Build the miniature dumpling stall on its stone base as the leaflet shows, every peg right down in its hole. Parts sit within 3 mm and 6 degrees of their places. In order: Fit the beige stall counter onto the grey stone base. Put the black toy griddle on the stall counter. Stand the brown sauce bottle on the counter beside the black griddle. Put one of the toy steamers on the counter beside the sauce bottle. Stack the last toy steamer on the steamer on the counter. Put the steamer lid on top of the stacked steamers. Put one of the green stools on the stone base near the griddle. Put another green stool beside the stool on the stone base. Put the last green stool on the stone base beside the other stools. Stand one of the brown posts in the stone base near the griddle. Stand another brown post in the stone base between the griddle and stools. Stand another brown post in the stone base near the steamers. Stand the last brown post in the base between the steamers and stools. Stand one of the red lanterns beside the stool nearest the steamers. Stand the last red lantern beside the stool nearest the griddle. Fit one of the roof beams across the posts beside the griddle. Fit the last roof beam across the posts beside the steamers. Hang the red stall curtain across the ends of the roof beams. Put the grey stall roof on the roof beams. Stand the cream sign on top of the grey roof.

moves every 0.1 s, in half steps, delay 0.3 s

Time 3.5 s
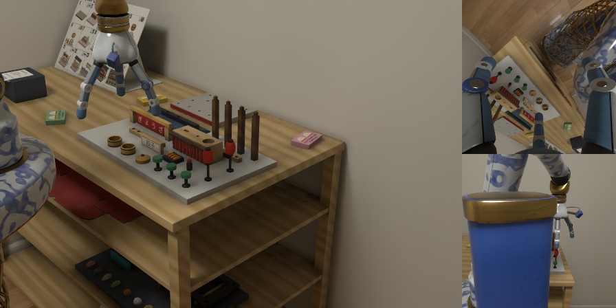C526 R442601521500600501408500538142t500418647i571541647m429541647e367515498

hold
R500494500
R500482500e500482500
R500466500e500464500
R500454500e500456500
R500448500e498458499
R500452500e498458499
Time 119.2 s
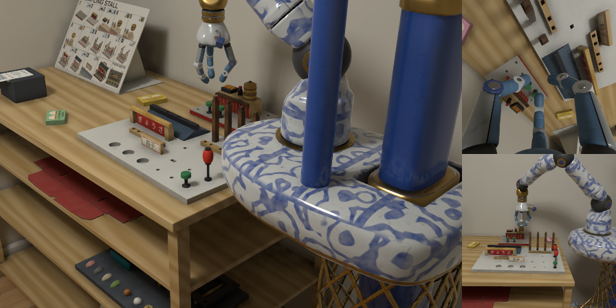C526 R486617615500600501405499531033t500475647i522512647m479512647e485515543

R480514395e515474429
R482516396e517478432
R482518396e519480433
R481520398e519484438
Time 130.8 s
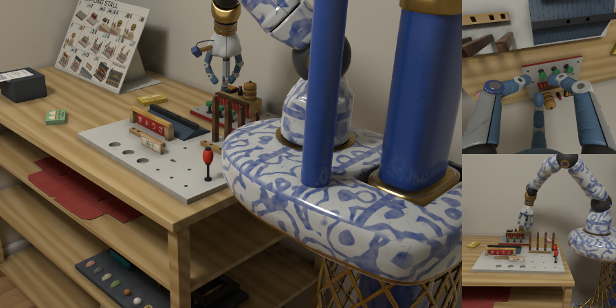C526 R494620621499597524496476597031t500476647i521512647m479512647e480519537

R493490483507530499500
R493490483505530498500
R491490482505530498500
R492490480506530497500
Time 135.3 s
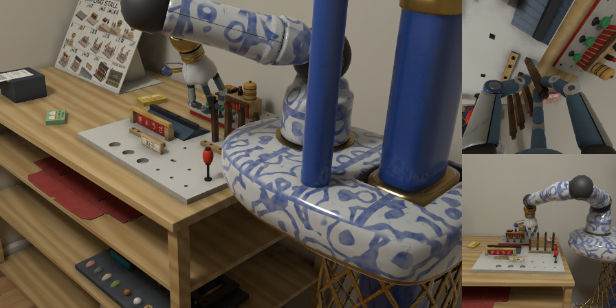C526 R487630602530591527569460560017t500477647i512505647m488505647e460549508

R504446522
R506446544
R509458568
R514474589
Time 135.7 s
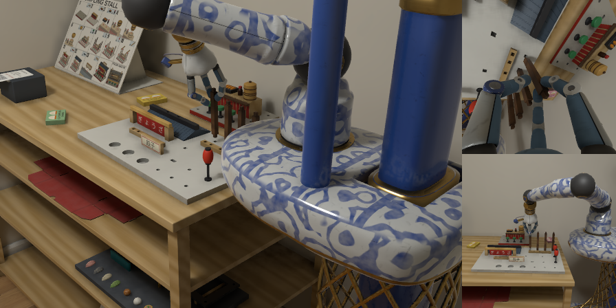C526 R487622603529592528569460560017t500477647i512505647m488505647e462545508

R515482600e504504597
R516482603499500502500e509508599
R515482600
R517482601
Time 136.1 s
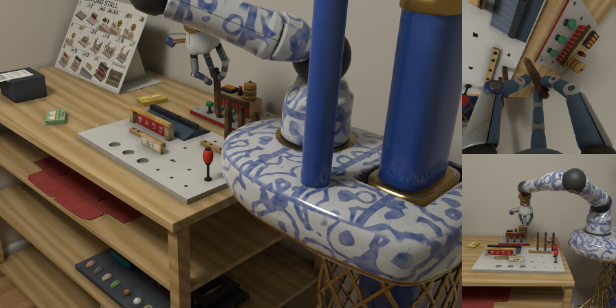C526 R489614617530592527569460560017t500477647i512505647m488505647e462543520

R516482603501498503500
R514482602
R514484602e544518597
R514482602501500503500e553524598
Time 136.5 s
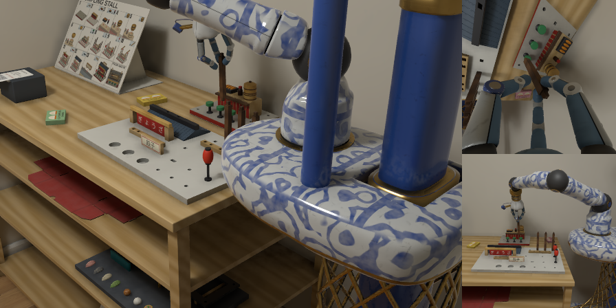C526 R493610642530592525570461560017t500477647i512505647m488505647e467545548

R515484600
R513488595501498503500
R511498578
R508518558
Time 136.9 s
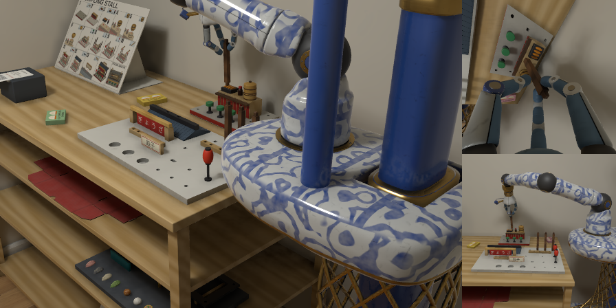C526 R496605664529593524570462560017t500477647i512505647m488505647e479550570

R503552538
R502580522
R499580511
R498564504
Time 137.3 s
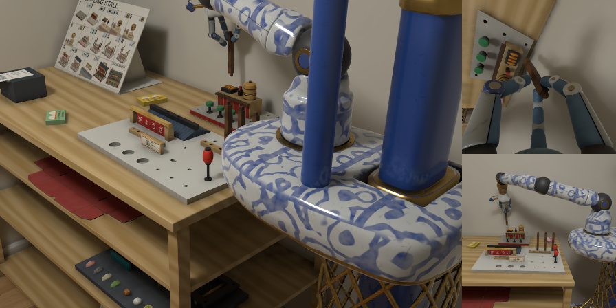C526 R498606678528593524570463561017t500477647i512505647m488505647e491554583

R497548501
R498532499
R500514500
hold
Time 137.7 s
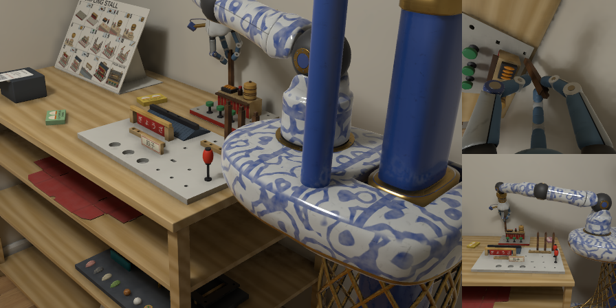C526 R498622681528593525570463561017t500477647i512505647m488505647e492562585

hold
hold
R501500498502500501500
R501500498504500502500e484504487
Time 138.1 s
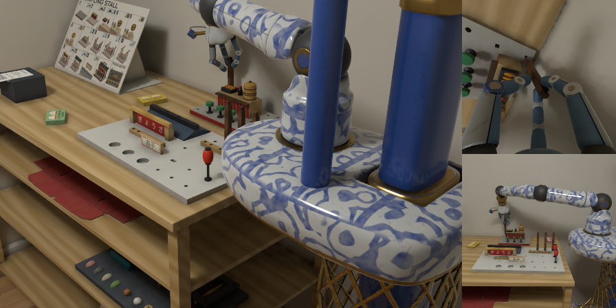C526 R498626682528593525570463561017t500477647i512505647m488505647e491564585

R499500497505498503500e479502484
R499502497505498503500e482494486
R501506498
R500508500
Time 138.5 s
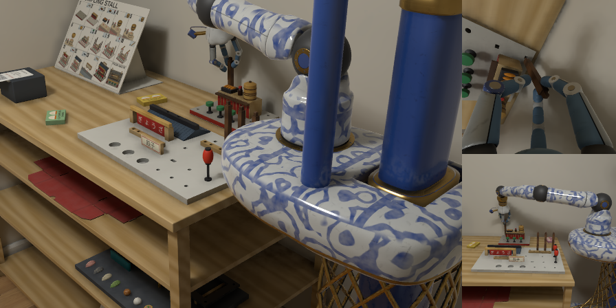C526 R498626681527593527570462560017t500477647i512505648m488505647e490564584

R500510500
R500512500
R500512500
R500510500
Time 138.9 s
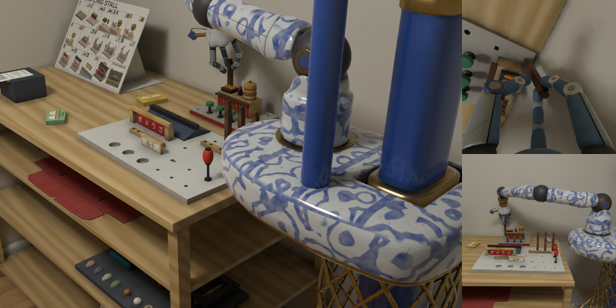C526 R498628681525592529570462560017t500477647i512505648m488505647e488564582

hold
R500500500
hold
R500500500
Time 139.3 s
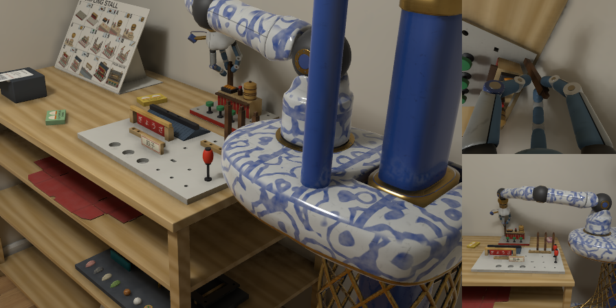C526 R498630681526592529570462560017t500477647i512505647m488505647e488565582

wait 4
R500500500500496500500
R501500498500492500500
R501502498
R502504501500498500500
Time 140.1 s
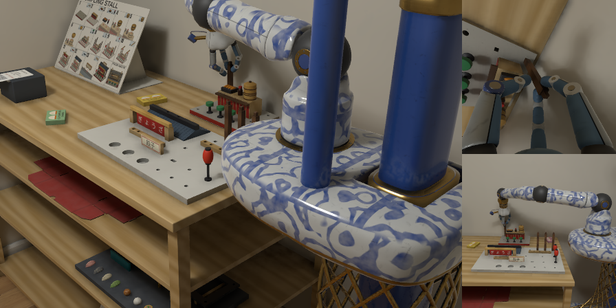C526 R498630681525592529570462561017t500477647i512505648m488505647e487565582

hold
hold
Ri498501499m502501500
Ri499500500m501500500
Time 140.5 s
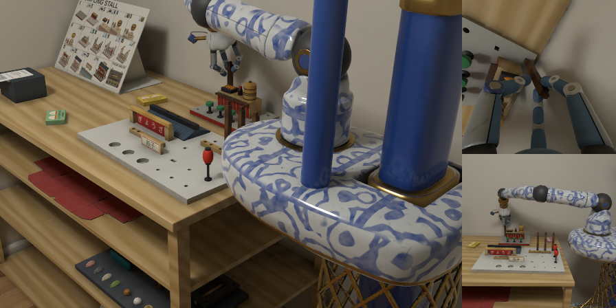C526 R498630681524592530568462563017t500477647i512505648m488505647e487564582

Ri499500500m501500500
Rt500499500i500500499m500500499
Rt500497500i500501499m499501499
R500498500t500497500i501501499m498501499
R500492500t500497500i502502500m498502500
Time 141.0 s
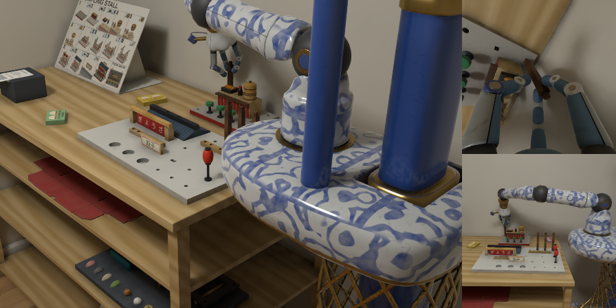C526 R498630681524592530568462563019t500477647i514506648m487506648e487564582

R501484498t500499500i502501500
R502468496t500502500i503502500m497502500
R499450493t500504500i504504500m496503500
R500432475t500504500i503504499m497503500
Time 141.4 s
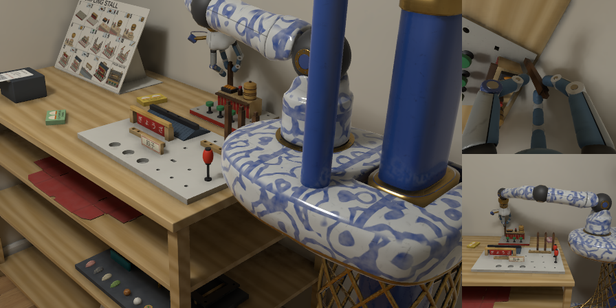C526 R498629681524592530568462563025t500473647i516507647m484507647e487563581

R499420454t500503500
R497432428499502497500e451448429
R496454408e442456413
R494478395
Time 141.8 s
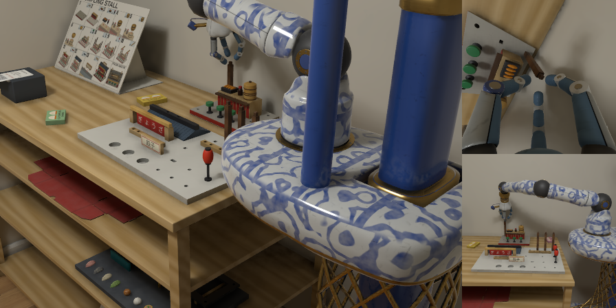C526 R498617677524592530568462563028t500477647i519511647m481510647e485557578

R496494392497502496500
R497504390
R497506390497502496500
R497508390497502496500e471488401
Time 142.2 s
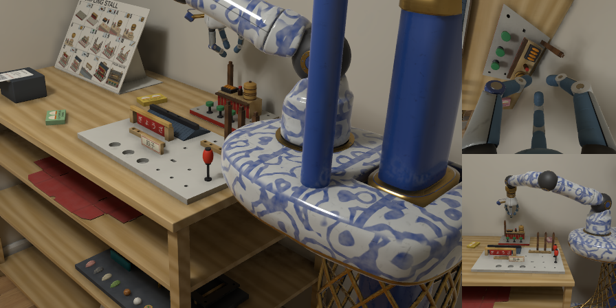C526 R498609654525592530568461562028t500478647i519511646m481511647e471544555

R497508390497504496500
R495508389
R495508389497502496500
R496510392e495502398
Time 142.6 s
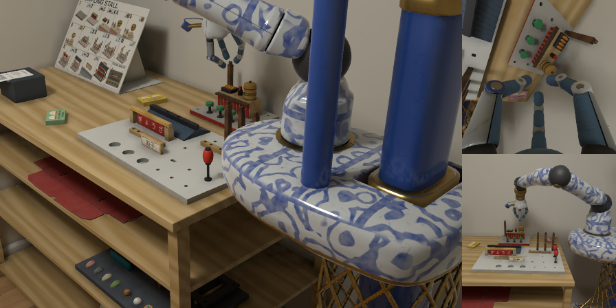C526 R497610630527592530568460561028t500478647i519511646m481511647e465539533

R496514392497502496500
R497518399
R498524413497502496500
R500530444
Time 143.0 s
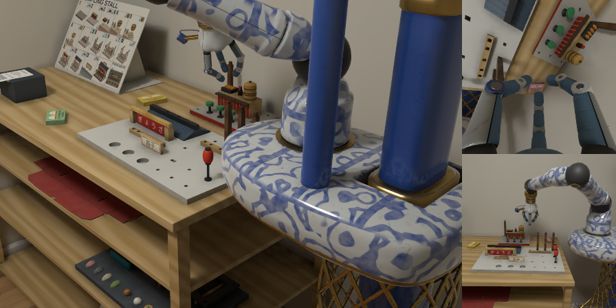C526 R496612609528591530568459561028t500478647i519511646m481511647e464538515

R500530473
R500518491
hold
hold
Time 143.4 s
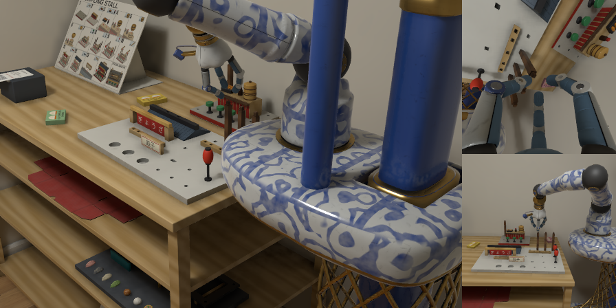C526 R496617594530591529568459561028t500478647i519511646m481511647e466539498

hold
R499506502500502500500
R497514501499504502500
R496524503499504502500
R499532502
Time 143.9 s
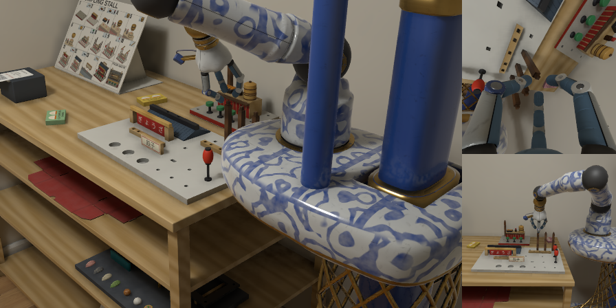C526 R496619593530591528568459561028t500478647i519511646m481511647e466540498

R499534502e490518506
R500534500
R500528500
R500518500
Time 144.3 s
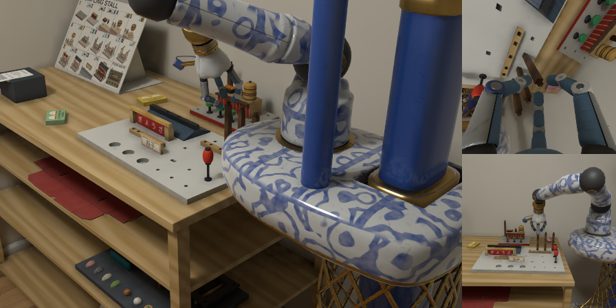C526 R495625593530591527569459560028t500478647i519511646m481511647e464543500

hold
hold
R500500500
hold
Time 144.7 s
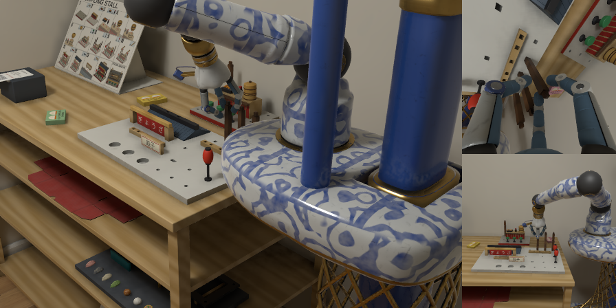C526 R495630593530591527569459560028t500478647i519511646m481511647e463545501

Ri493496501m509495500
hold
Ri492495500
Rm504498499
Ri491495497m506498498
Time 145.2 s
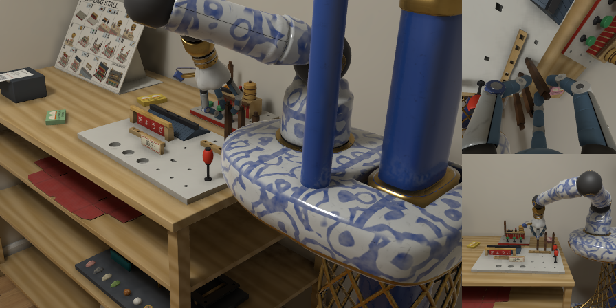C526 R495630593530591527569459560023t500478647i517510647m484509647e463545501

Ri488495496m508498497
Ri486494494m511498495
Ri485495493m513498494
Ri484496492m516499492
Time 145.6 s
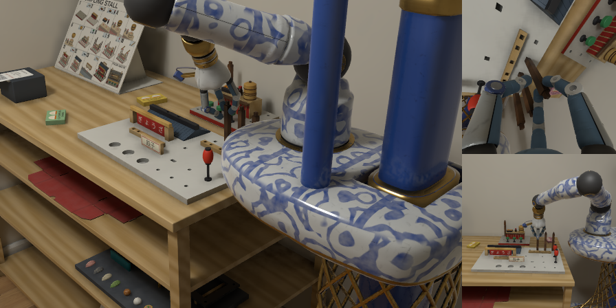C526 R495630593530591527569459560018t500478647i513506648m487506648e463545501

Ri484498492m518500492
hold
R500500500
hold
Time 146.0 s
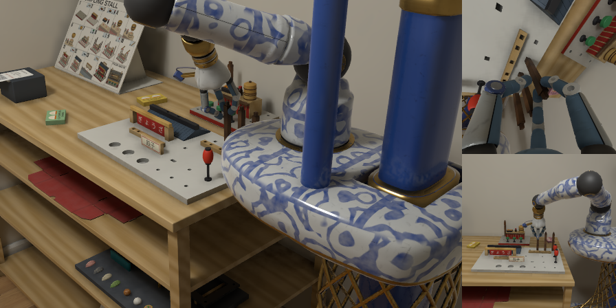C526 R495630593530591527569459560016t500478647i512505648m487505647e463545501

R500498500
R500490500
R500480500
R500468500
R500456504
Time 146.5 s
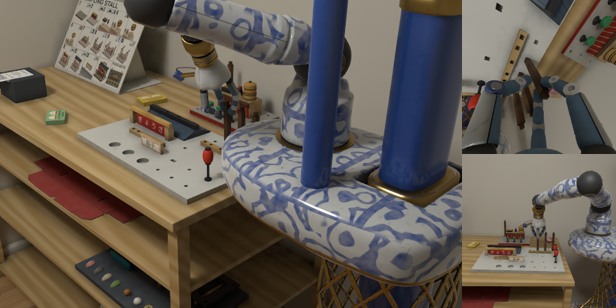C526 R495630593530591527569459560016t500478647i512505648m487506647e463545501

R499446520
R496444538e499488524
R493458564e492498554
R489474587e490502580
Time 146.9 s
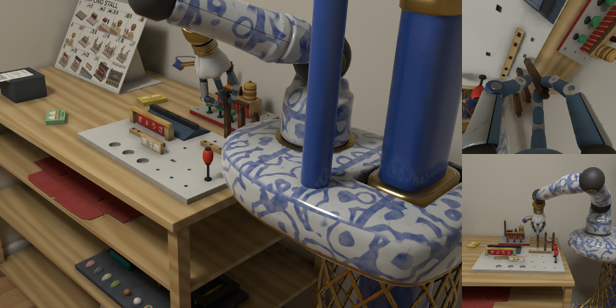C526 R495620595530592527569460560016t500478647i512505648m487506647e465540500

R487482597e492504588
R487482599501500503500e497506591
R487480597e504506592
R488480600e508510592
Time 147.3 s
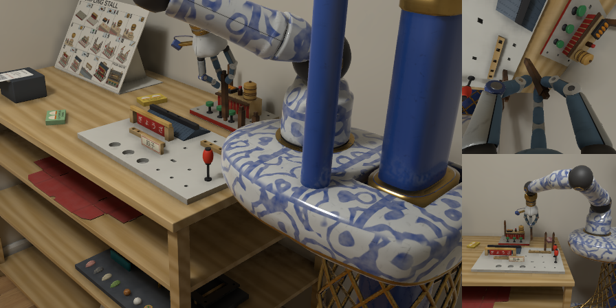C526 R493614609530592527569460560016t500478647i512505648m487506647e463540511

R488482600501498503500e513512592
R486482601
R486482601
R487482599501500503500
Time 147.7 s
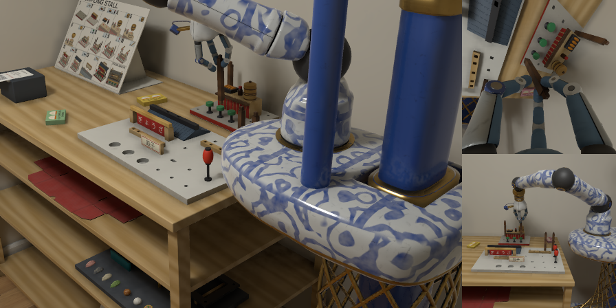C526 R490609631530592526570461560016t500478647i512505648m488506647e464542532

R488484596
R488486591501498503500
R489502573
R493522553
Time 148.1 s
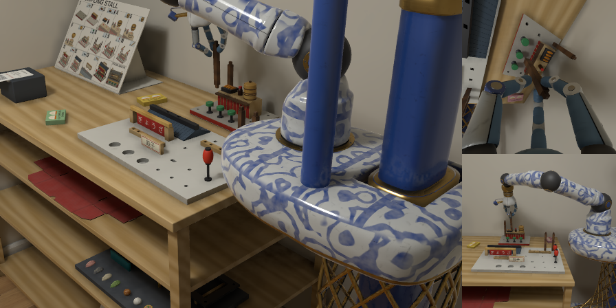C526 R487605655529592525570462560016t500478647i512505648m488506647e472547558

R494554533e513540532
R494578520e499548515
R497578510
R498562504
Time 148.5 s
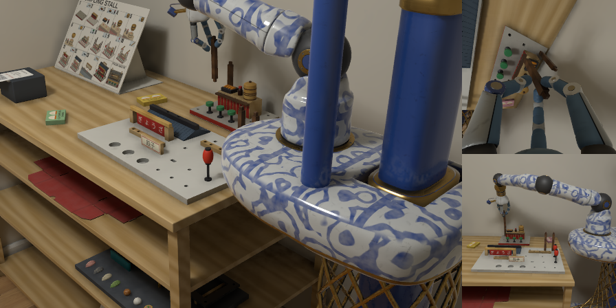C526 R485610668528593525570462561016t500478647i512505648m488506647e479554571

R498544499
R498530499
R500514500
hold
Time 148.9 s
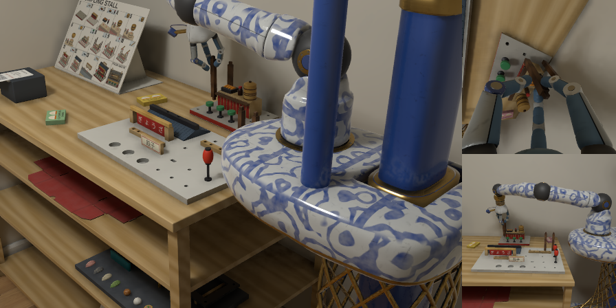C526 R485623669528593525570462560016t500478647i512505648m488506647e478560573

hold
hold
R498500499501500503500
R499500497503500504500
R499500497503502504500
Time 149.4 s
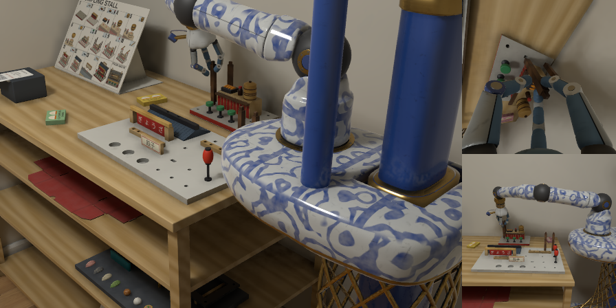C526 R485626669528593526570462560016t500478647i512505648m488506647e478562572

R499500497505502503500
R499504497504502502500
R498506499
R502510501
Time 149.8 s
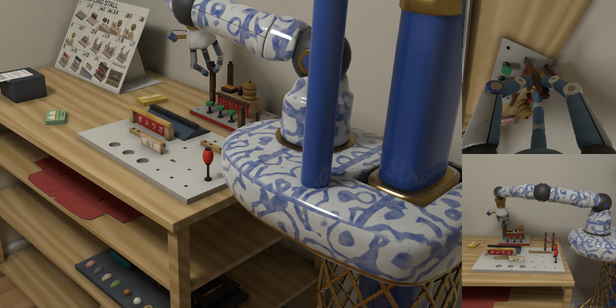C526 R484626669526593527571463559016t500478647i512505648m488506647e477561571

R502512501
R500498500
R500496500
hold
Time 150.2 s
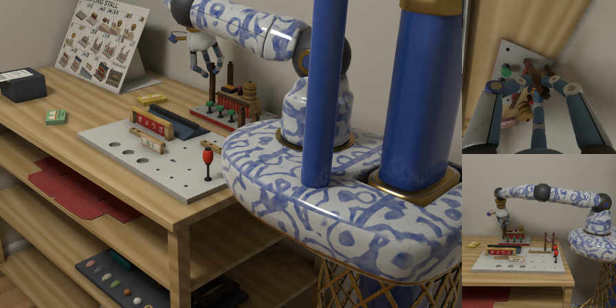C526 R484628669525592528572462558017t500478647i512505648m488507647e476561570

hold
hold
hold
hold
hold
